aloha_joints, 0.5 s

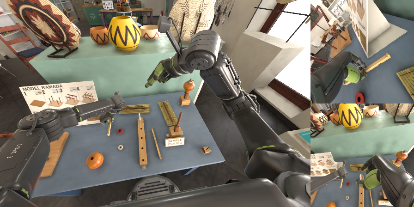R joints 68 29 -38 125 59 -101 104, 444 -35 1171, 3 69 -73, 95 -24 -19, 19, tips 15 23 124, 15 71 125, 6 43 74, -10 40 66, -22 39 60. L joints 71 24 -99 70 -125 97 -38, 533 245 805, 1 0 -100, 1 -100 0, 4, tips 15 -37 124, 24 -56 125, 6 -56 125, -10 -40 61, -21 -40 55. Torso joints 452. Base. Head -8 48. Camera 103 -11 1419, 66 -9 -74, -14 -99 0
[1.246, 0.423, -1.731, 1.216, -2.174, 1.701, -0.655, 0.04, 0.015, -0.037, 0.124, 0.024, -0.056, 0.125, 0.006, -0.056, 0.125, -0.010, -0.040, 0.061, -0.021, -0.040, 0.055, 1.188, 0.504, -0.664, 2.183, 1.033, -1.764, 1.812, 0.19, 0.015, 0.023, 0.124, 0.015, 0.071, 0.125, 0.006, 0.043, 0.074, -0.010, 0.040, 0.066, -0.022, 0.039, 0.060, 0.452, 0.000, 0.000, 0.000, -0.141, 0.833]

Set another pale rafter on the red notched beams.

[1.497, 0.565, -1.791, 1.459, -2.005, 1.824, -0.652, 0.00, 0.017, -0.054, 0.117, 0.022, -0.046, 0.122, 0.005, -0.047, 0.121, -0.010, -0.041, 0.057, -0.021, -0.041, 0.052, 1.180, 0.507, -0.667, 2.187, 1.027, -1.759, 1.812, 0.19, 0.015, 0.024, 0.124, 0.015, 0.071, 0.125, 0.006, 0.043, 0.074, -0.010, 0.041, 0.066, -0.021, 0.039, 0.059, 0.455, 0.000, 0.000, 0.000, -0.140, 0.833]
